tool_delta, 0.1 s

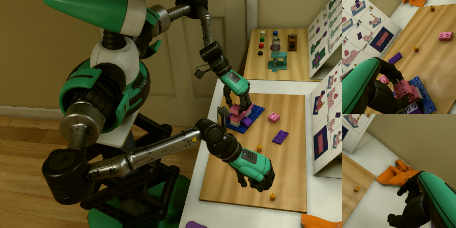R 112 801 636, 1 100 0, 97 -1 -24, 26, tips 15 18 125, 15 75 126, 6 44 74, -10 41 66, -22 39 59. L 115 888 1056, -1 100 0, -77 0 63, 26, tips 15 -26 124, 23 -68 125, 6 -67 125, -10 -41 57, -22 -41 52. Base. Camera 1743, -9 64 76, 99 14 0

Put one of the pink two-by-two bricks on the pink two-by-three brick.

R499501500500500500499t500500500i500500500m500500500r500500500l500500500 L498500507500500500486t502476492i499511497m499513495r500499499l500500500 B500500500
